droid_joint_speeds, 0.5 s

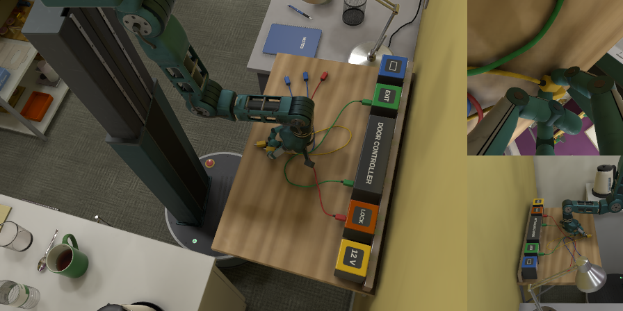R joints 5 3 94 1 -95 170, 308 -34 10, -61 -4 -79, -79 -7 61, 24, tips 0 29 106, 14 8 152, -13 7 151. Torso joints 842. Base. Camera 467 -626 1207, -21 41 -89, 98 15 -16

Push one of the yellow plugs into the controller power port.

[0.00, -0.01, 0.04, 0.01, -0.03, -0.02, 0.94, 0.000, 0.000, 0.000, -0.005, -0.003, -0.003, 0.006, -0.004, -0.004, 0.000, 0.000, 0.000, 0.000]
